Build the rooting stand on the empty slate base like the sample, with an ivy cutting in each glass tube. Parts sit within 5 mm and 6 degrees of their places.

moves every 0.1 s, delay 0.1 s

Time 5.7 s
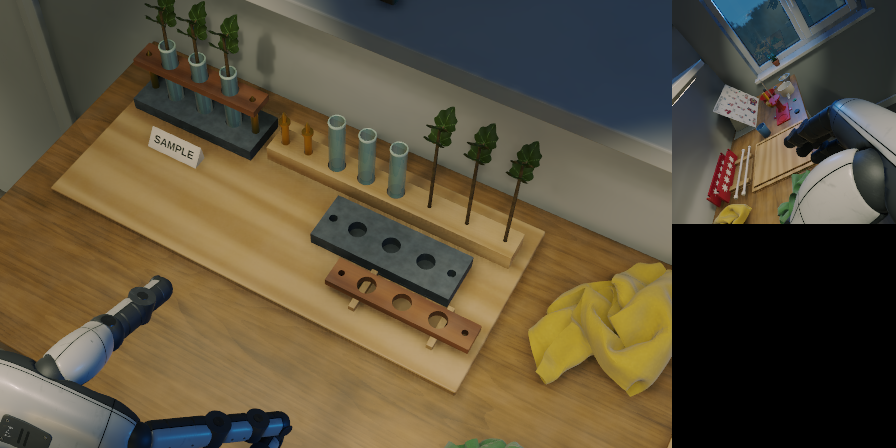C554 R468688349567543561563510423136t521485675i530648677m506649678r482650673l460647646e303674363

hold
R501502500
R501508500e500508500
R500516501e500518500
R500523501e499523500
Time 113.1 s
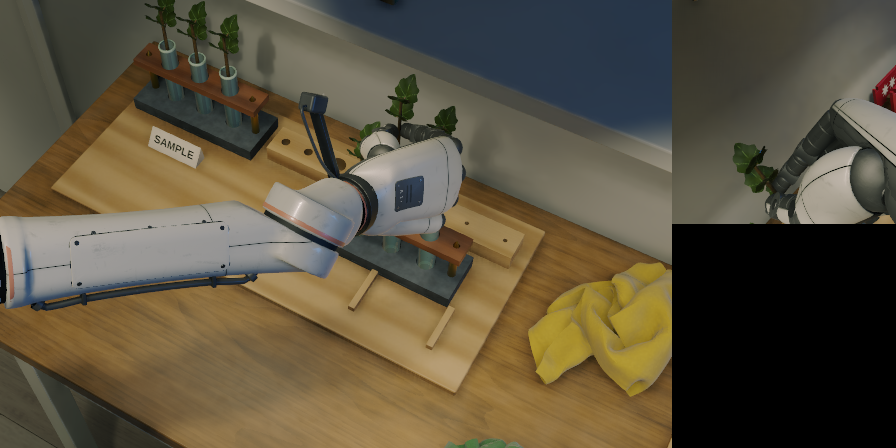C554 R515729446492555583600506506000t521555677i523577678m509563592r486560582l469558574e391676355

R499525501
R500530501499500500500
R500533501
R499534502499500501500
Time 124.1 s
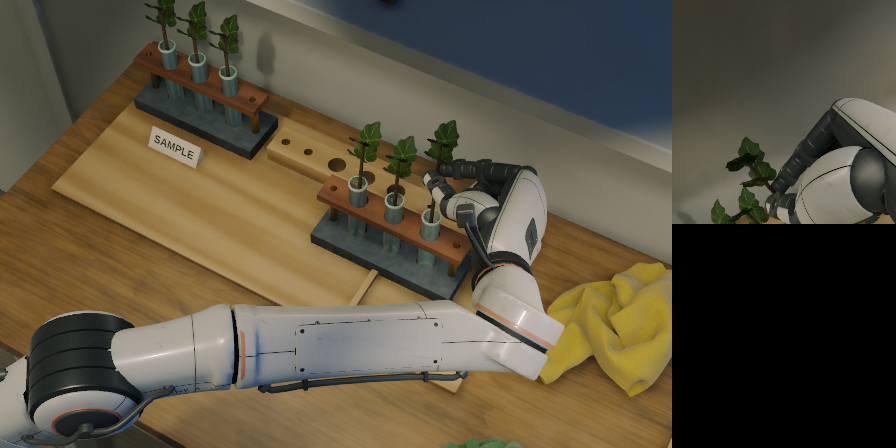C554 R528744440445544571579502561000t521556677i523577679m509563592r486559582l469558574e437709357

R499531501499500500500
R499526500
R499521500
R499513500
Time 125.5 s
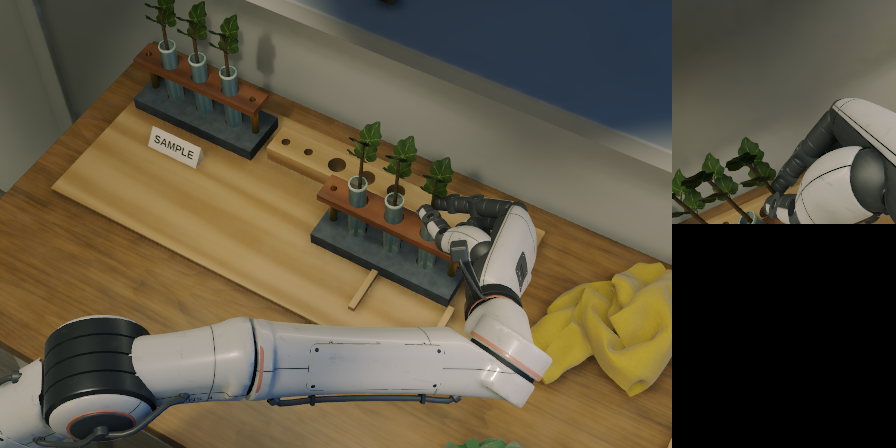C554 R529759440445544570579502561000t522554677i523578679m509563592r486559582l469558574e439712358

Rt500497500i500503500
Rt500494499i499507499m500498504r500499503l501498503
Rt500496499i499506499m500497506l501497504
Ri499504500m500499510r500498509l501498508
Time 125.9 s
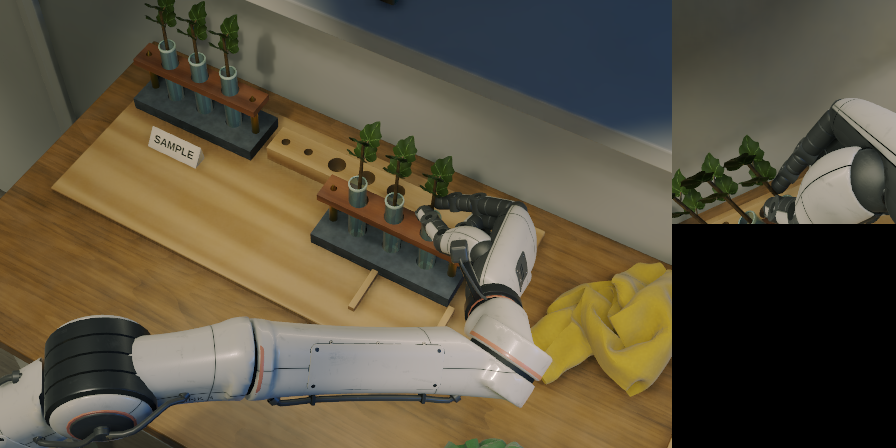C554 R528759440445544570579503561001t521550677i523582678m509562594r486559583l470557576e439712358

Rl500499506
Rm500502505r500499506l500500505
R500498498m500500503r500500503
R502496495m500500503r500500503l501500502
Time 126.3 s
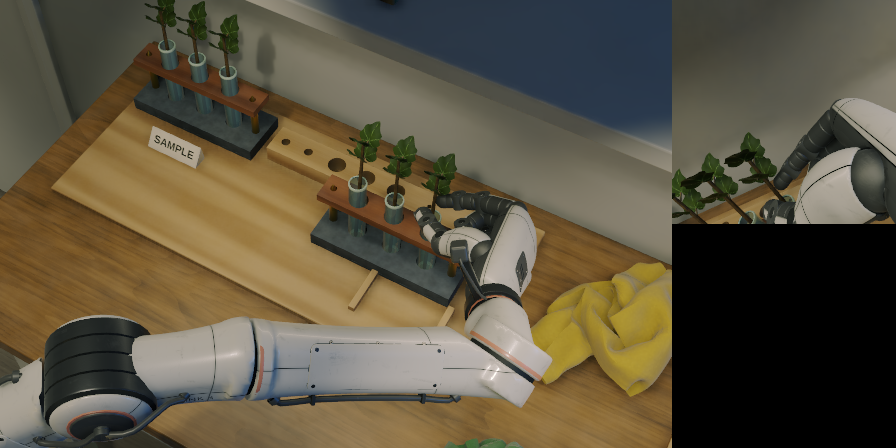C554 R529759440445544570579503561003t521549676i522585679m509562603r486557592l469555583e439712358

R505494490
R509493483
R512492475t500496500i500503499
R512489466t500491500i499509499
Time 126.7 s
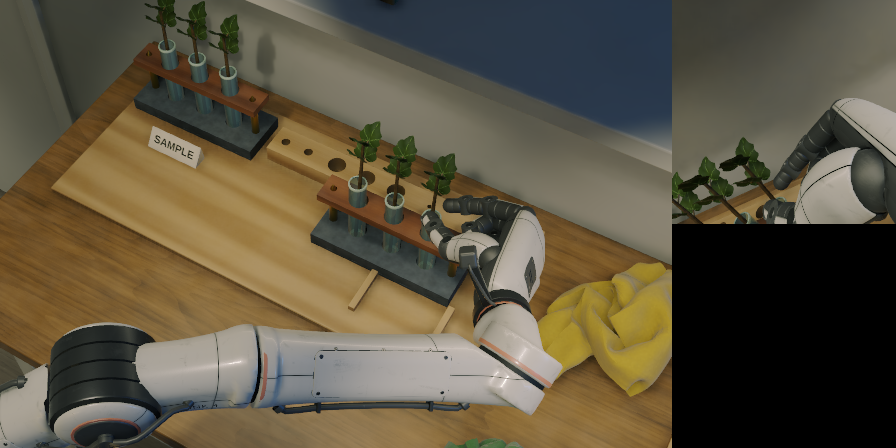C554 R532757435445544570579503561003t521549676i522585679m509561605r486557594l470555584e441716355

R509486460t500486500i499514499
R506482457t500483500i499518500
R503481459t500485500i500515500
R502484465
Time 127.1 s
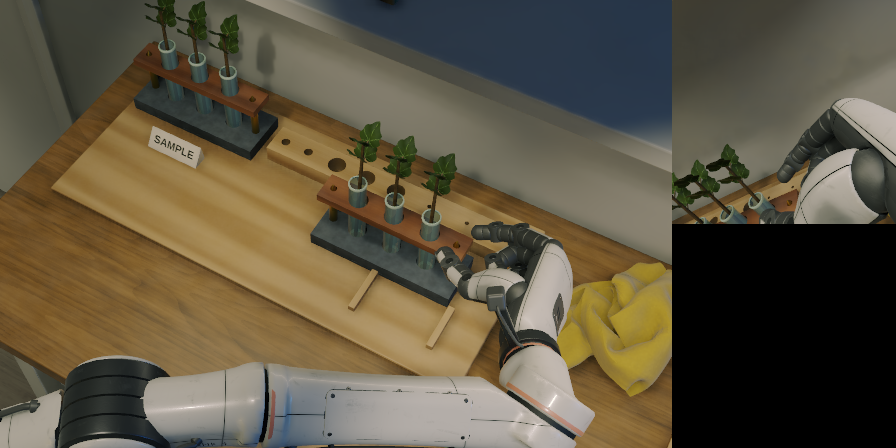C554 R536750417445544571580502560028t521532676i521601678m509562605r486557594l470555584e443718347

R502488474
R501492483
R500494490
R499497496
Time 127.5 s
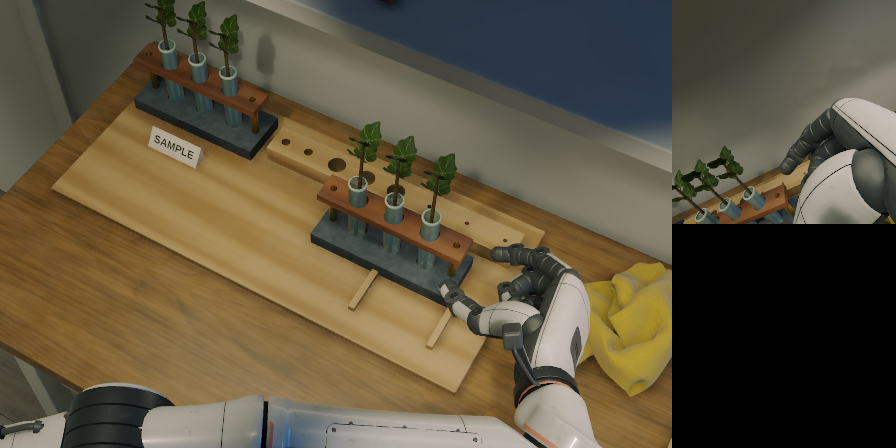C554 R537746407445545571580502560037t521526676i522607678m509562605r486557594l470555584e444720343

R499499499
hold
hold
hold
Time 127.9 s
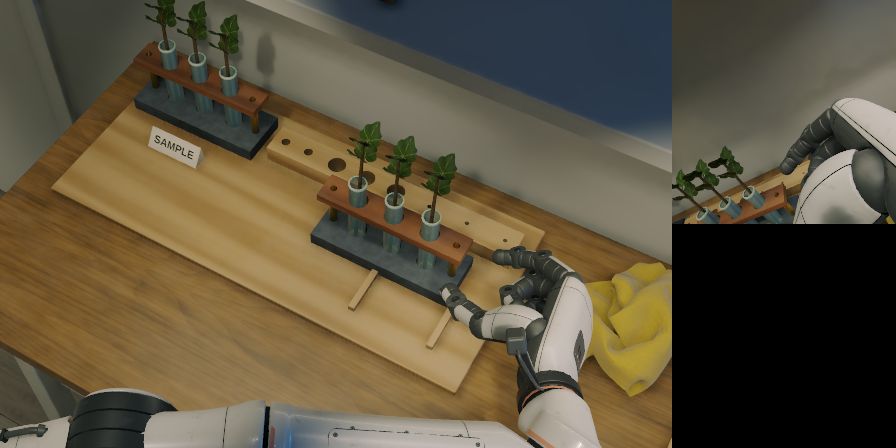C554 R538746406445544570579503561037t521526676i522607678m509562605r486557594l470555584e444721343

hold
hold
hold
hold
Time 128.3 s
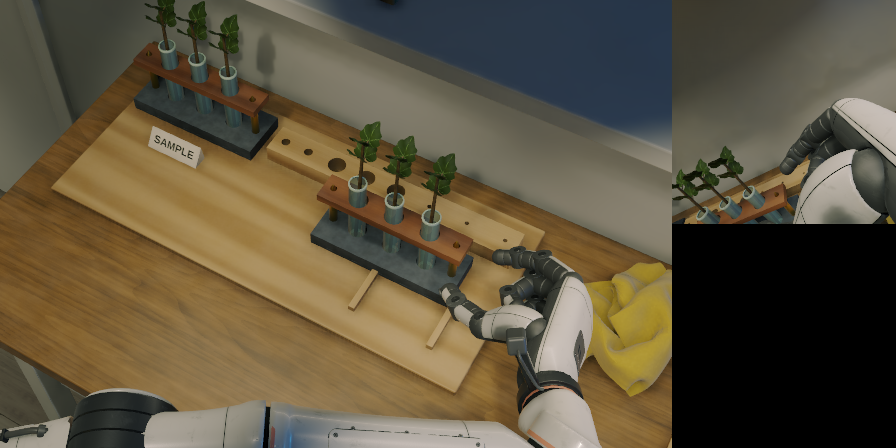C554 R538746406445544570579503561037t521526676i522607678m509562605r486557594l470555584e444721343

hold
hold
hold
hold
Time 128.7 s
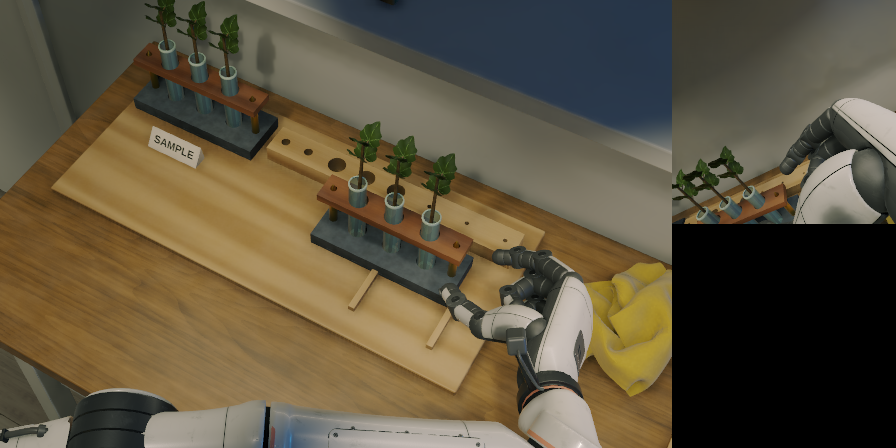C554 R538746406445544570579503561037t521526676i522607678m509562605r486557594l470555584e444721343

done
